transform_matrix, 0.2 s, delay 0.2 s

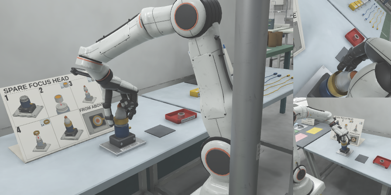R 573 -65 122, -1 0 -100, 12 -99 0, 70, tips 21 21 176, 33 112 178, 9 113 178, -14 56 92, -30 55 83. Base. Camera -292 634 543, 68 -67 -30, -71 -70 -5
matrix: 0.993 0.118 -0.015 0.573 0.118 -0.993 -0.003 -0.065 -0.015 0.001 -1.000 0.122; gripper: 0.070; thumb: 0.021 0.021 0.176; index: 0.033 0.112 0.178; middle: 0.009 0.113 0.178; ring: -0.014 0.056 0.092; little: -0.030 0.055 0.083
base: 0.000 0.000 0.000

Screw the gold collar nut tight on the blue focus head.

matrix: 0.669 0.744 -0.001 0.571 0.744 -0.669 -0.001 -0.064 -0.001 -0.001 -1.000 0.123; ring: -0.014 0.057 0.094; little: -0.030 0.056 0.085
